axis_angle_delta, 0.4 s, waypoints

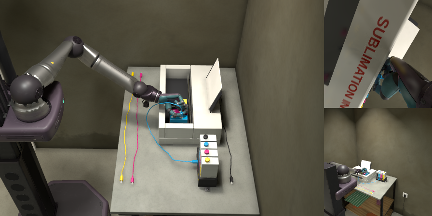R 667 142 149, 53 -81 -27, 84 55 0, 1, tips 17 34 106, 18 57 108, 7 44 68, -10 40 61, -21 40 55. Base. Camera 556 -1031 1448, 1 69 -73, 100 -1 0

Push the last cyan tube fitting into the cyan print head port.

position: -0.1 -0.1 -0.1; rotation: 0.46 -0.89 0.00 2.6; gripper: 0.0; thumb: 0.3 2.1 -1.3; index: 0.5 -2.1 -1.5; middle: 0.0 0.0 -0.3; ring: 0.0 0.1 -0.2; little: 0.0 0.1 -0.3
base: 0.0 0.0 0.0
